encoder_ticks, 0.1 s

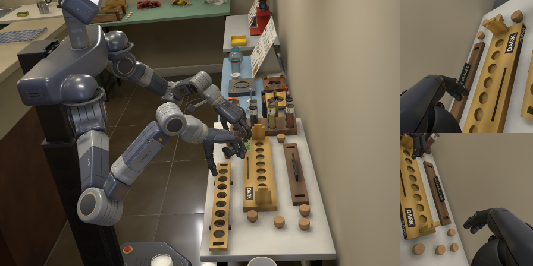R joints 70 62 -53 107 72 -84 -23, 488 -301 250, 24 -8 -97, 75 64 13, 82, tips 15 -2 125, 24 95 126, 7 95 126, -10 40 66, -21 39 60. L joints 36 46 -71 107 30 -74 6, 511 59 126, 23 10 -97, -74 67 -10, 82, tips 15 2 125, 24 -95 126, 6 -95 126, -10 -40 66, -21 -39 59. Torso joints 592. Base. Camera 553 -1297 929, -11 86 -50, 99 7 -11
2847,2752,1441,3270,2872,1094,1786,82,15,-2,125,24,95,126,7,95,126,-10,40,66,-21,39,60,2452,2570,1246,3260,2385,1201,2113,82,15,2,125,24,-95,126,6,-95,126,-10,-40,66,-21,-39,59,592,0,0,2048

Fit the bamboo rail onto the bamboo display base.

2916,2698,1418,3312,2826,1077,1835,83,15,-3,124,24,96,125,7,96,126,-10,40,66,-21,39,60,2372,2549,1253,3268,2288,1134,2261,82,15,2,125,24,-95,126,6,-95,126,-10,-40,66,-21,-39,59,591,0,0,2048
